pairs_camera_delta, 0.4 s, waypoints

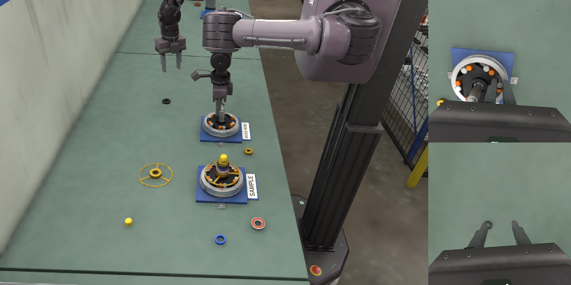R -171 -301 1390, -4 78 62, 87 -28 41, 52. L 16 -115 1278, -3 78 62, 1 -62 78, 12. Base. Camera 762, 5 -78 -62

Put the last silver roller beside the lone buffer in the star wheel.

R: position x=+0 y=+0 z=+0 rotation rx=+0.5 ry=+0.3 rz=+0.3 | L: position x=+0 y=+1 z=+0 rotation rx=+0.0 ry=+0.0 rz=+0.8 grip=+15 | base forward=+0 left=+0 turn_left=+0.0
